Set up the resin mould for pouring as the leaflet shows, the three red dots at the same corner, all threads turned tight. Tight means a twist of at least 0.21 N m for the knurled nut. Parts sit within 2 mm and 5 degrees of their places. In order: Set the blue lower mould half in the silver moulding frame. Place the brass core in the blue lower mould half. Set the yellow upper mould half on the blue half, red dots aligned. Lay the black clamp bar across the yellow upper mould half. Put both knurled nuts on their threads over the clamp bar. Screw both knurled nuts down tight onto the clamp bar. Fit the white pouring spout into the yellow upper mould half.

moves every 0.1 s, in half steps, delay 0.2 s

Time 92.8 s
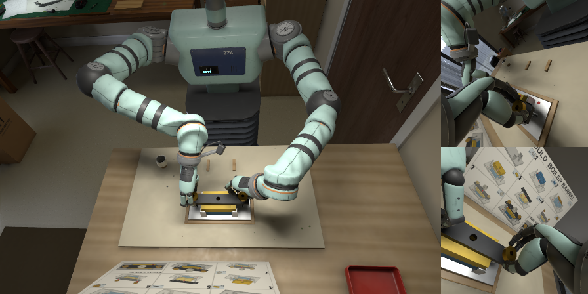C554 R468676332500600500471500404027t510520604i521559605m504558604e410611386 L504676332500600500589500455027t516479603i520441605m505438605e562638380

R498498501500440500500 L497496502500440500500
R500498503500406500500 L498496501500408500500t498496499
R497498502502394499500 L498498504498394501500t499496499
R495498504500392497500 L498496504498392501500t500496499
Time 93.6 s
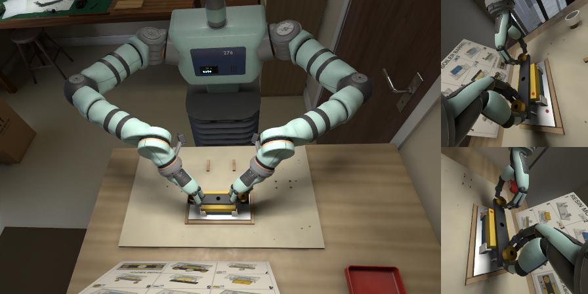C554 R468676333498600501577502437026t511520603i520559605m504559604e392623391 L504676332501600501575499566024t513477603i520442604m505440605e583631388

R501498502500390497500t502502501i500501501m501497501 L501496502499390498500t500497500i500501500m500503499
R502498503502400499500t502504500 L503496500498400497500t501482495i499509498m500511497
Rt501502500i499498500m500500499e556518481 Lt504469486i498516495m499518494
R502496506500506500500t501510497i499493498m500496498 L502494503499506498500t504467483i498517494m499518493
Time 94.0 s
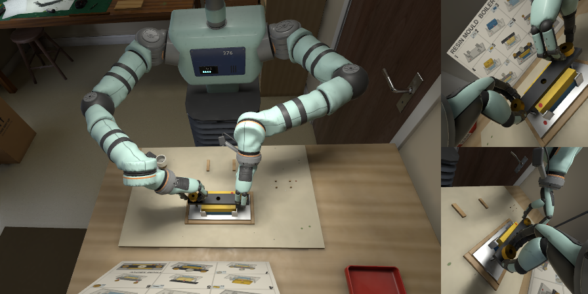C554 R468676332500600500599500514026t512520605i521560606m505558605e401635386 L504676332499600501503499600023t513476603i520442605m505439605e576621385

R502496506498558501500t503523492i498486496m500490496 L504494505500558500500t504466482i498518494m499519492
R501496504500594503500t504529488i498484495m499487495 L502496503500592500500m500520492
R501496504500606500500t505531486i498483494m499486494 L504496502499606498500t501468483
R502496503499608498500t505534483i498482494m499485493 L504496502500610500500t500470485i497514495m501519493
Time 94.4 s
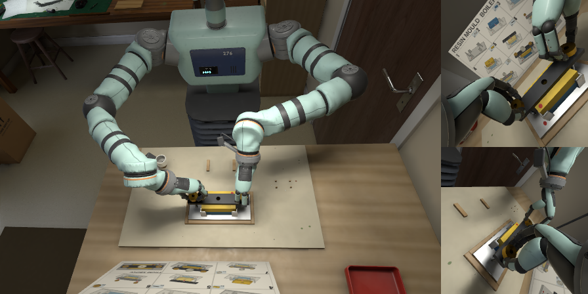C554 R468676332499600500600501497020t512524604i520558605m505556604e402637386 L504676333500600501519499598016t516472603i521445604m503441605e575621385

R502494503499610498500 L502496499501610502500t499473488i497512496m501516494
R502494503499610498500t505532485i497484495m501488495 L502496499500610503500t499477490i497510497m502515494
R503496500499608498500t505528487i497486495m501489495 L500496500500610503500t498479492i498507498m502512496
R503496500499608498500t504521492i498490497m501492497 L497496500500610503500t498485495i499505499m501508497
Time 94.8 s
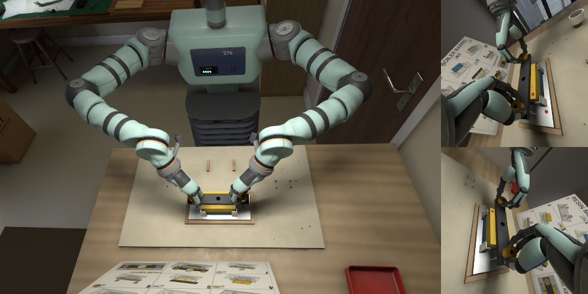C554 R468676332499600501573501432019t511524604i521556605m504555604e392627391 L504676333501600501579498561016t515473603i521447604m503442605e583630388

R503494500498610501500t502508498i499497499m499497499 L497496500500612503500t499494498i500502499m499503499
R502494499498600501500t501500500i500501500m499500500 L496496501501602502500t500499500i500499500m499499500
Rt502500500i500502500m499501500 Lt500500499m499498500
R500496503498496501500t502500500i501503500m499502500 L494498502500496500500t499500499i500498500m499497500
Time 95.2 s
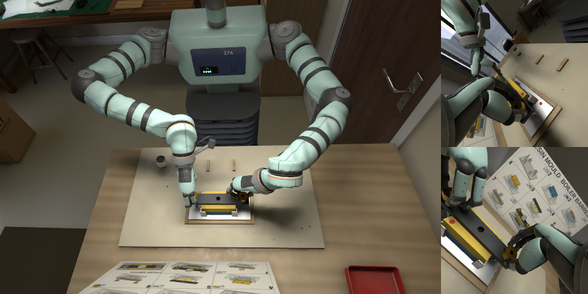C554 R468676332500600501489501401021t509523604i521556605m505556604e402617387 L505676332500600500596500473019t516476604i520446605m504442605e571638383

R500496503498444501500t502500500i501503500m499502500 L495498504499444498500t498500499i500497500m499497500
R500496503500408500500t502498500i500504500m499504500e434536519 L497496502499408498500t497503500i500495500m500496500
R497496502500394500500t501498499i500501500m500502500 L500496503498394501500t496504500m501498500
R496498501500390500500m500500499 L500496503498392501500t497504500m502500500e558460526
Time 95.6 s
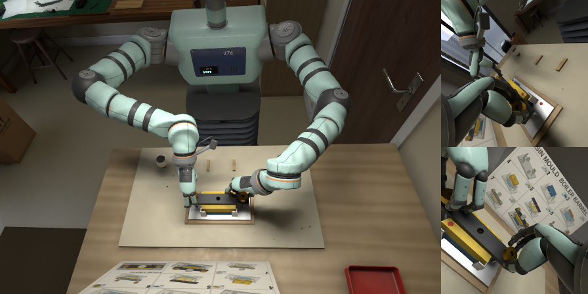C554 R469676332500600501505501400026t511520604i522559605m503558604e403617387 L504676332502600501599498489025t516479604i520443605m503439605e569638382

R497498500499390498500t500498500m501500500 L500496503498394501500t498502500i500498500
R497496500500392497500t501498501i499501501m501501501 L500496503498392501500
R499496498500392497500t501499501m502502501 L500498503500392500500
R501498502500390497500t502502501i499498501m502499501 L500496503500392500500t500498501i500501501m501502501
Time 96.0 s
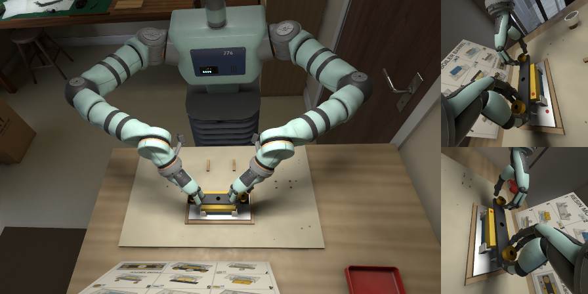C554 R468676332498600500570501429029t511518603i522560605m503559604e392625391 L504676332501600501582499557031t513483604i520440605m505438605e582630388

R501498502502390499500t501505500i499494500m501496500 L500496500499390498500t500496500i500503500m500505500
R502498503502400499500t501505500i499493499m500495500 L500496500498400497500t500495501i500504501m500501500
Rt500505500i499498499m500495500 L501494502t500495500i500505500m500499499
R501496504500506500500t501509498i499493498m500497499 L501494504499506498500t500496500i500504500
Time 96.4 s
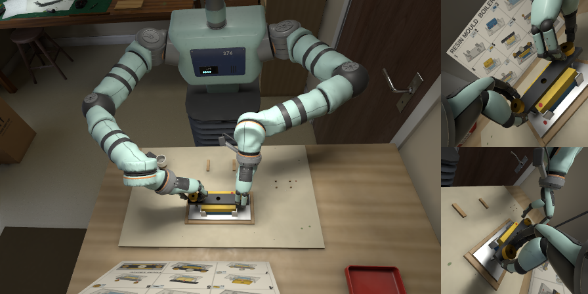C554 R468676332500600500599500514026t513520605i520559606m505558605e401636386 L504676332499600502503499600028t513481604i520441605m505439606e575620385

R499496506500558503500t502521493i498487496m500492496 L501494504499556498500t501492498i499504499m500506499
R499496506500594503500t504532485i498481494m499486493e431478526 L501496504500592500500t502480493i498510497m500513497
R501496504500608500500t505530487i498482494m499487494 L502496503500608500500t504469485i497517494m499519493
R501494504499610498500i497482494m499487494 L502496503498610501500t503467483i497518493m499519492
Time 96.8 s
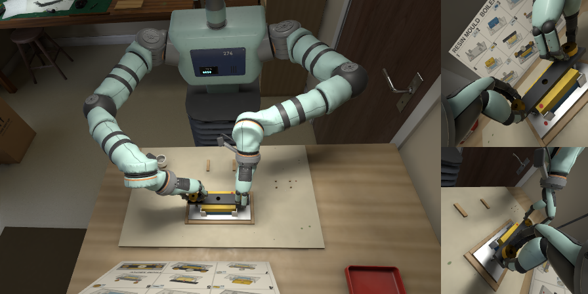C554 R468677332498600500600502498020t511524604i520557605m505555604e402636386 L504676332500600501519499598021t513476604i520443605m505440605e574620385

R501494504499608498500t507527489m500489496 L503496500500610503500m499520492
R502494503499608498500t507523491i497486496m500491497 L502496499501610502500t501470485i498515494m500518492
R502494503499610498500t507519493i498487497m501493498 L502496499501608502500t500473487i499514495m501516493
R502496503497610500500t505514496i499491498m500495498 L500496500500610503500t498480492i500510497m501511496
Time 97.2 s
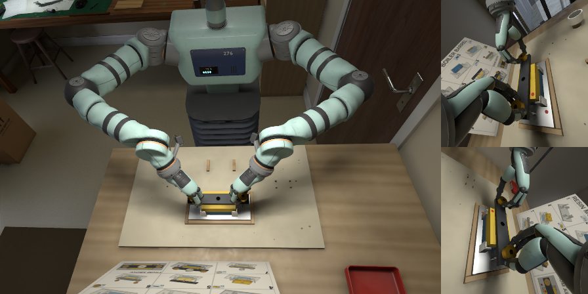C554 R468677332499600501573502432018t510524604i520556605m504554604e392625391 L504676333501600501580499560017t515474604i519446605m504442605e583629388

R504496502497610500500t501505499i499497499m500498499 L497496500500610503500t499493498i500503499m500504499
R504494502497600500500t499500500i500501500m499500500 L496494501501600502500t500499500i499499500m499499500
Ri500502500m500501500 Lt499500500i499498500m499498500e434510483
R501496502498496501500t501500500i500503500m500502500 L495496504500496500500t498500499i499498500m500497500
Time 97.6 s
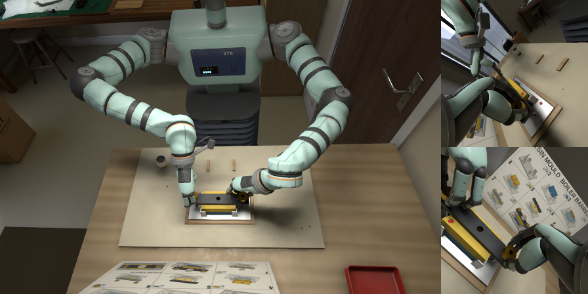C554 R468677332500600501489501401021t509522604i520556606m505554604e402615388 L505676332500600500596500473019t517476604i520446605m503444605e571638382

R501496502500444500500t502499500i500503500m500503500e459522509 L497498505499444498500t498500499i499497500m500496500
R501496502500408500500t503496500i500505500m500505500 L498498504499408498500t498501499i500496500m500496500
R500496503500394500500t504496500i500502500m501505500 L500496503500394500500t498500499i500498500m500499500
R497498502500390500500m501503501 L500498503498392501500
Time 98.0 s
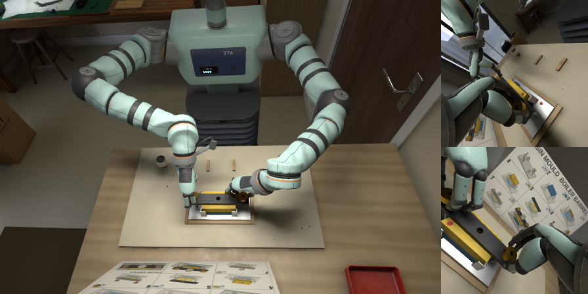C554 R469676332500600501505501400026t509520604i520559606m504557605e403614388 L504676332501600500599499488025t516479604i519443605m503440605e569639382

R497498500500390497500t502500500 L498496501498392501500t499502500m501501500
R497498500500392497500 L500496503500392503500t498503501i501499500
R497496500500392497500 L500496503498392501500i501498500m502500500
R501496502500390497500t500503500i500496500m500497500 L500496503500390500500t498500501i501501501m502502501
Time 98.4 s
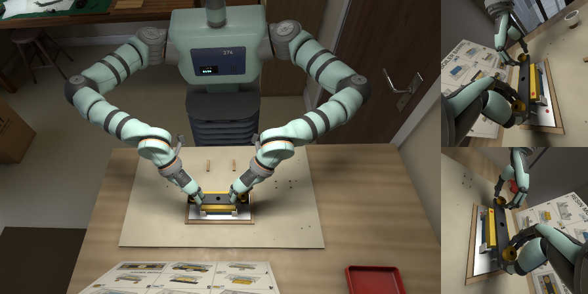C554 R468676332498600501577502437032t512517604i520561606m505561606e393624391 L504676332501600501576499565027t515480603i519441605m504440605e582632388

R502498503500392497500t500505500i500494500m500494500 L498496501500390500500t499496500i500503500m501499500
R502498503502400499500t500505500i500494500 L501496502499400498500t499495500i500504500
R502496503502448499500t500504500i500499499m500496499e558520480 L501496502498450497500t499495500i500501500
R501496504500508500500i499496499 L502496503499506496500t500497500i500502500m500503500
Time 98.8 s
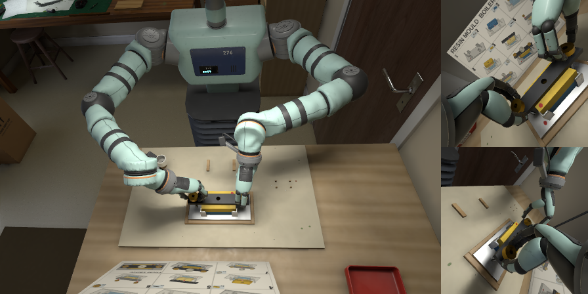C554 R468676332499600500600501505027t513520604i520559606m505558606e401635386 L504676332499600501512499599028t513481604i520441605m505439606e576623385

R499496506500558503500t501513496i499491497m500494497 L499494506500558497500t501486496i499507498m500509498
R500496503500592503500t503524491i498486496m500489495 L501496504500594500500t503476491i498513496m500514496
R500496503500608500500t504528489i498484495m499486494 L501498504500606500500t503470486i498517494m499516493
R500496503499610498500t504527489m499487495 L502496503500608500500t504469484i498518494m499518493
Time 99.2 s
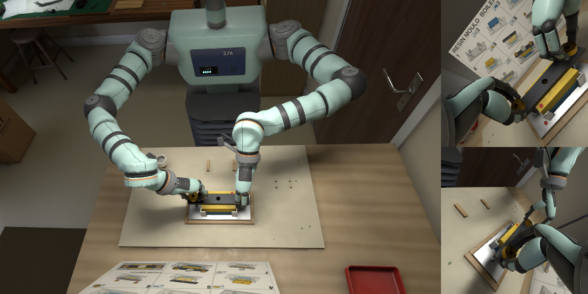C554 R468677332498600500600502498021t512523604i520557605m505556605e402637386 L504676332501600501520499598021t513475604i520443605m505440605e575623385

R500496503499610498500i497484495 L501496502501610502500t503469483m500518492
R501496504499608498500t504525490i497486496m500489496 L502496499500608503500t503470484
R502496503499608498500t504523491i498487496m500490496 L499496498500610503500t502472486i497513495m500516493
R501496502497610500500t503516495i499491497m500493497 L497496500501610502500t500479491i498509497m499511496
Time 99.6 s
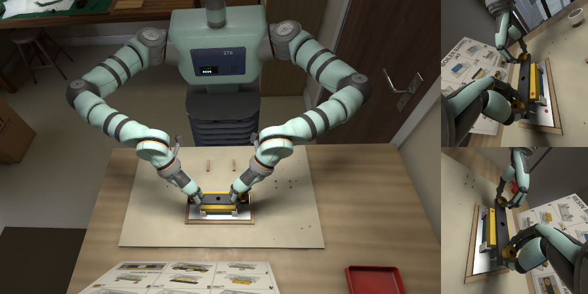C554 R468677332499600501565502424019t512523604i520556605m505554605e392627391 L504676333502600501585498552017t514474603i521446604m505442605e583632388

R501496502498610501500t501506499i500497499m500497499 L496496501501610502500t499492498i499503499m500503499
R501496502498600501500t501500500i500501500m500501500 L494496502501602502500t499500500i501500500m501498501
R501494502498562501500t501500500i499502500 L494496502501564502500i501499500m501497500
R500494503498522501500t502500500i499503500m500502500 Lt498500499i500498500m500497500
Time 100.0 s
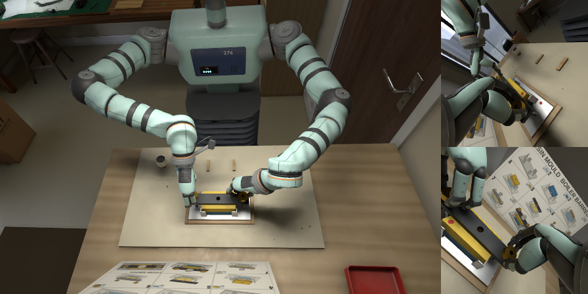C554 R468677332500600501489501401021t510521604i521556605m505555605e402618387 L505676332500600500596500472019t516476604i520445605m504443604e570639383

R500496503t502499500i500503500m500502500 Lt497500499i500497500m500496500
Rt502497499i500504500m500504499 L497496505t497500499i500497500
Rm500503500 Lt496500499m500499500
Lm500502500
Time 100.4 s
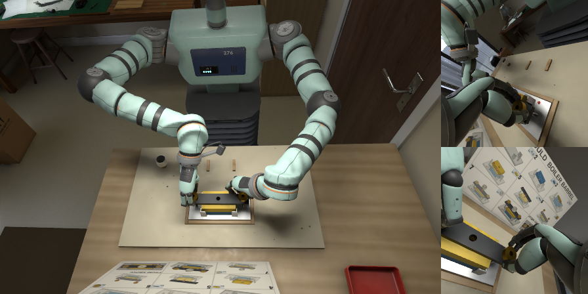C554 R468676332500600500470500404027t511519604i520559605m505557605e409615386 L504676332500600500589500455026t517479604i521443605m505439605e562639380

R500496503500498500500t500499500 Lt497498499
R498498504500488500500t500500501m500501500 L498496501500490500500t497497500
R498498504500472500500 L498496501500474500500
R498498504500438500500 L497496502499440498500
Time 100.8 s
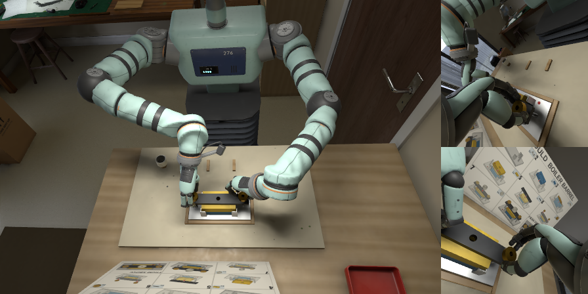C554 R469676332500600500473500404031t512517604i520561605m505560605e409615386 L504676332500600500590500456027t515481603i521442605m505440605e562639380

R498498504500408500500 L500498503499408498500t498497499e581492525
R497498502502394499500 L498496504500394500500t499496499
R497498502502390499500 L499496506500392503500
R498496501500392497500 L498496504498392501500t502496499
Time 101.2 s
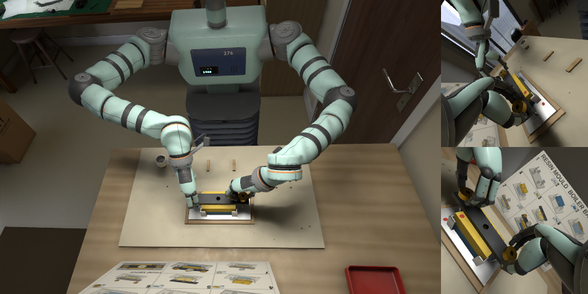C554 R468677333499600501526501403031t512517605i520561605m505561605e398620388 L504676332502600500600498508026t512479604i521442605m505440605e574638384

R498496501500392497500 L498498504500392500500
R497498500500390497500 L500498503498392501500t503498500
R500498500500390497500t501503500i500498500m500498500 L498496501498392501500t500503502i499501501m500499501
R501498502500392497500t501505500i500495500m500496500 L500496500499390498500t500504502i499503501
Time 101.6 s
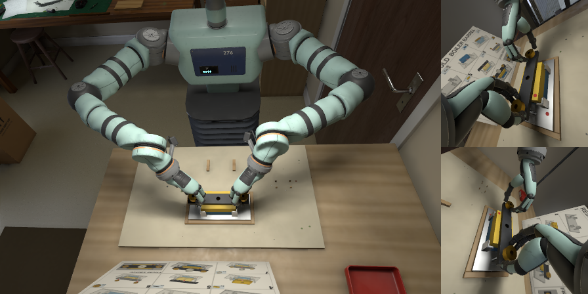C554 R468676333498600500589502454031t512517605i520561605m505561605e392629390 L504676333501600501561499579024t513477603i521442605m505440605e582628388

R502498503502402499500t500505500m500496500 L503496500499400498500t499504501i499504500
R504496505502448499500t500505500i499500500m500496500 Lt500493499i499503499m500504499
R502496506500506500500t500504499i499498499m500499499 L501496504499506496500t502477493i499510497m500511496
R501496504500558503500t502518494i499491498m500493497e454490516 L501496504500558497500t504465484i498516494m500517493
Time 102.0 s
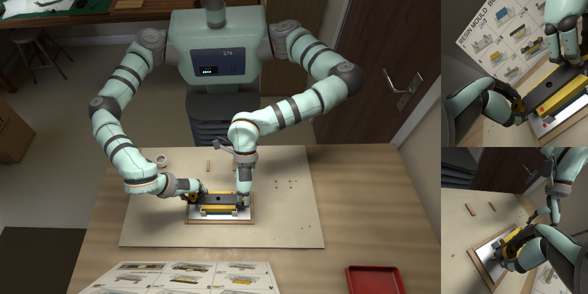C554 R468677332500600500596500527024t513521605i520559605m505558605e406637384 L504676332498600501491499600027t513481605i520443605m505439606e572619384

R501496504501592502500t504532486i498484495m500486494 L501496504500594500500t504465482i497518493m499518492
R501496504500606500500t506536481i498481493m500482492 L502496503500608500500t504466482i497519493m499520492
R501494504499610498500m499484493 L504494502500610500500t503468483i497518493
R501494504499610498500t507534483i498481494m499484493 L504494499498610501500t502469485i498517494m501518493
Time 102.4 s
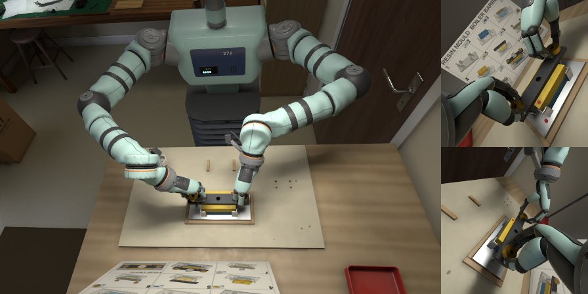C554 R468677332498600501598502478019t511525604i520557605m505556604e398635387 L504677333500600501540498592017t514473603i520445604m504441605e578623386

R504494505499608498500t507532484i497482494 L502496499500608503500t500473487i498514495m501516493
R505494503499610498500t506528487i497484495m500488495 L502496499500608503500t498476490i499511496m502512495
R504496502499610498500t505520493i498489497m500492497 L500496500500610503500t498483494i499507498m501508497
R504496502498610501500t502507498i500497499m500497499 L497494500501612502500t499494498i499502499m500503499
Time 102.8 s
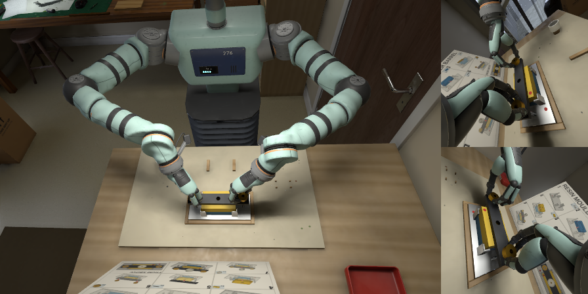C554 R468677332499600501549501413018t510525604i521557605m505555604e393623391 L504677332502600501594498533017t516475604i520447605m504443605e582633387

R503494500498600501500t501500500i500501500m500501500e585460476 L496494501501602502500t500499500i499500500m499500500
R503494500t501500500i500502500m500501500 Lt500500499i500499500m499499500e435512485
R501496502498494501500t502500500i500503500m500502500 L495496504498496501500t499500500i500498500m499498500
R501496502498444501500t502500499i500504500m500502499 L497498502500444500500t498500499i500498500m500497500
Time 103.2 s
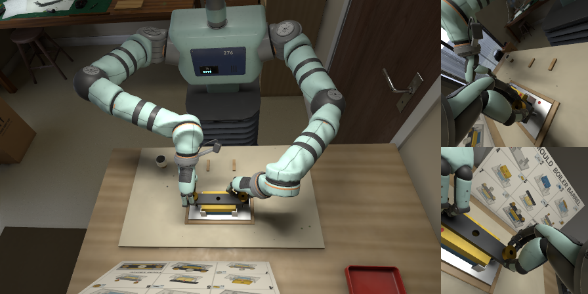C554 R468677332500600501477501403022t509522604i521557605m505556604e406614387 L504676332500600501592500460021t518478604i520445605m504443605e565638381

R501496502500408500500t502496499i500504500m500505500 L498496501500408500500t498504500i500495500m500495500
R500498503500394500500t503496500m500505501 L500498503500394500500t497504500m501497500
R497496502499390498500t503496500i499500500m500503501 L499496506500392500500t496504500m501499500
R496496501500392497500t502499501m500500501 L499496506498392501500t497501500m502501500
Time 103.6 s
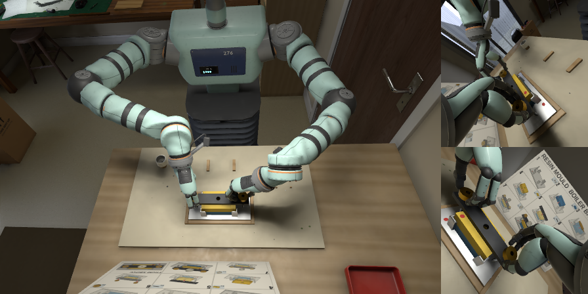C554 R469677332499600501526501403029t510519604i521561605m505560604e399618388 L504676332501600501600499508028t516481604i520442605m503439605e574640384

R497498500500392497500 L500498503498392501500
R500498500500390497500 L500498503500392500500m501500500
R501498502500390497500t500503500i500498500m501497500 L500496500500392500500t500497500i500501500m500502500
R501498502502392499500t500505500i500496500m501495500 L500496500499392498500t500495500i500504500m500500501e441454477
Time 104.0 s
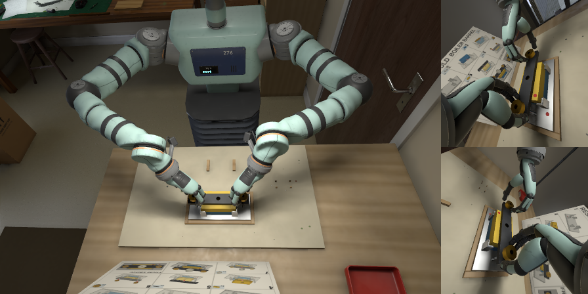C554 R468677332498600500589502454032t513517604i520561605m505561605e392628391 L504677332501600501561499579031t513483604i520440605m505439605e583631388

R501498502502400499500t500505500m500495500 L501496502499400498500
R502496503t500505500i500501500m500498500 Lt500496500i500503500m500499500
R502496506500506500500t500502500i500499500m500498499 L501494504498506497500t500497500i500498500
R501496507501558502500t501516495i499491498m500491496e452488517 L499494506499558498500t500495499i500502500m500505499
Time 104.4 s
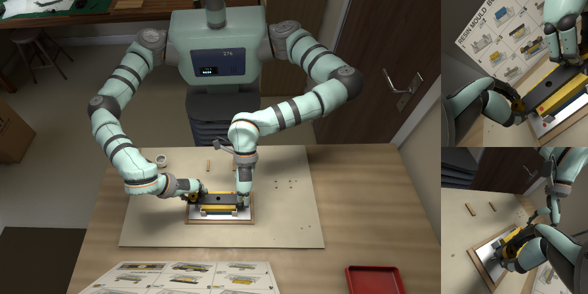C554 R468677332500600500597500523025t513521604i520559605m506557606e406636384 L504677332499600501496499600026t513479604i520442605m505439606e572622384

R499496506501594502500t504531487i498484496m499484493 L501496504502592499500t501486496i499508498m500510497
R500496503498608501500t506536482i497482494m499481491 L502498503500606500500t502478491i499513496m499513495
R500494503497610500500t506534483m499482492 L503498500500608503500t502474489i498513496m499515494
R502494503499608498500t505533484 L503496500500610503500t503472487i498513496m499516494
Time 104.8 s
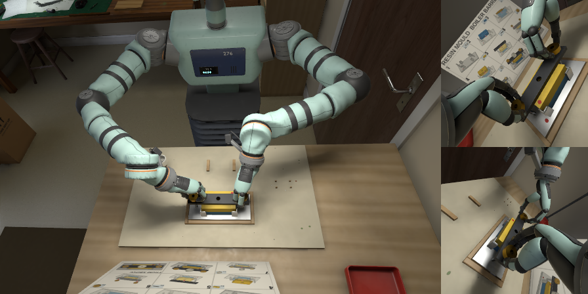C554 R468677332498600501597502477020t512524604i520557605m505556605e397633387 L504676332501600501540498592020t514475604i520444605m505441605e579625386

R502496503500608497500t505530486i499484495m498484493 L502496499500610500500t503469484i498514495m500517493
R502496503499608498500t504527489i499486496m499486495 L499496498501608502500t502468483m500517493
R502494503497610500500t503519494i499491498m499490497 L497496500502610503500t499475489i498511496m501512495
R501494502497610500500t501507498i499497499m500496499 L497496500501610504500t498491497i499503499m500504499
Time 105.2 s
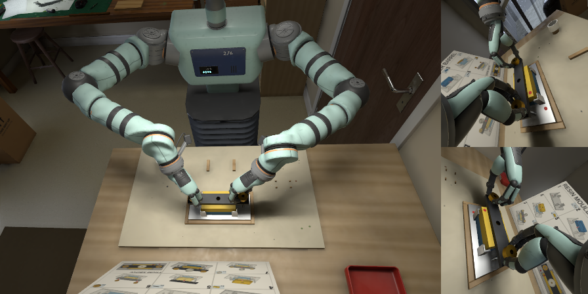C554 R468677333499600501549502413020t512524604i520557605m505555605e393620391 L504677332502600500595498533017t517474603i520446604m504443604e582635387

R500496500498600501500t500499500i499501500m500500499 L496496501500600503500t498500500i500499500m500499500
R500496500498552501500i499502500m501501500 Lt498501500i500499500m500498500
R501494502498494501500t501499500i499502500m501502500 L494496505500496500500t498501500i500498500m500497500
R500496503500444500500t502500500i500503500m500503500 L495496504500444500500t498501500i500498500m500497500
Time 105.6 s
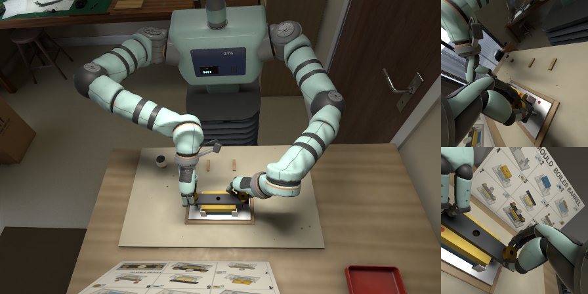C554 R468677332500600501481501402022t511522604i520557605m505556605e407612387 L505676332500600500593500464020t518476604i520445604m504443605e565639381

R500498503500408500500t502497499i500504500m500504499e432536518 L497498502500408500500t498500499
R498498501500394500500i500502500 L498498504500394500500m500501500
R497496502499392498500i500499500 L498496504500392500500t499498499m500501500
R497496502500390497500t500498500 L498496504500392500500
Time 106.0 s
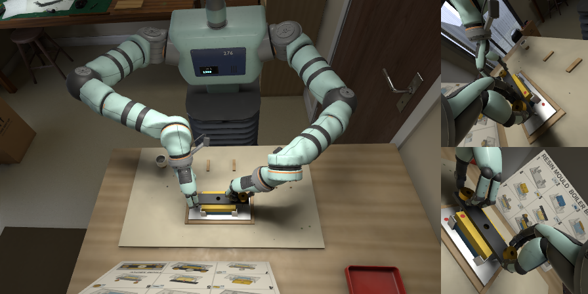C554 R469677333499600501526501403029t512519604i519561605m506560605e400615389 L504677332501600500600499508026t515480604i520442605m504439605e574639384

R497496500500390497500t500499501i501499500m500500501 L500496503498392501500t500499500
R499498498500392497500i501501500 L500498503498392501500
R500498500500392497500t501502500i501498500m500498500 L500498500500392500500t498501501i500500501m501501501e459452484
R501498502500392497500t501505500i500496500m500495500 L500496500499390498500t498498501i500503501m501499501
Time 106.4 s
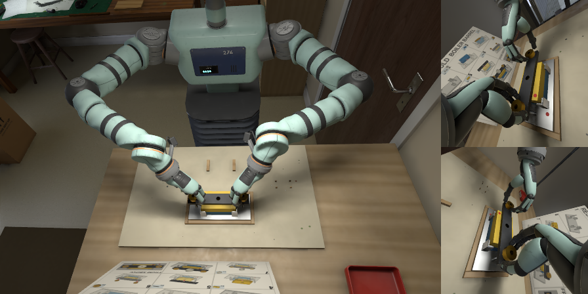C554 R468677332498600500589502455031t512517604i520560605m506561605e393626391 L504677332501600501561499579025t515478603i520442605m504440605e583630388

R502498503502400499500m500495500 L501494502499400498500
Rt500504500i500501500m500495500e558524483 Lt499501501i500501500m501501500
R501496504500506500500t500504500i500502500m500501500 L502496503498506497500t500491497i499505498m500507498
R499496506501558502500t500506498i500496499m499496498 L501496504499558498500t502476491i498512496m500514495
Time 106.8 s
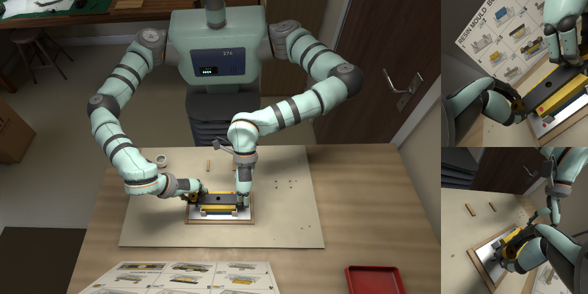C554 R468677332500600500596500527025t513521604i520558605m506557605e406635384 L504677332499600501492499600024t513477604i520443606m505439606e572620384

R501496504500594503500t502521493i499487497m499489495 L501496504502592499500t503473489i498514495m499514494
R501496504498608501500t505533485i498481494m499481492 L501494504500606500500t502473488i498515495m499515494
R501496504499610498500t506536482i497481494m499482492 L502494503498610501500t503470486i498516494m500516493
R501496504499608498500t507536482i496481493m499482492 L503494500500610503500
